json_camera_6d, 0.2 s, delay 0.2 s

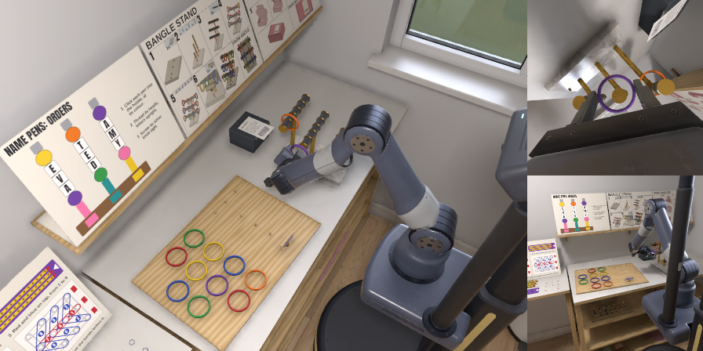R 114 -68 1525, 23 -36 90, -78 -62 -5, 67. Base. Camera 2078, 0 -64 -77
{"arm": {"position": [0.114, -0.068, 1.525], "rotation": [-0.576, 0.696, 0.429, -0.784, -0.619, -0.049], "gripper": 0.067}, "base": [0.000, 0.000, 0.000]}

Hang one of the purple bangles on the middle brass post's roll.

{"arm": {"position": [0.118, -0.073, 1.528], "rotation": [-0.567, 0.696, 0.439, -0.788, -0.614, -0.044], "gripper": 0.057}, "base": [0.000, 0.000, 0.000]}
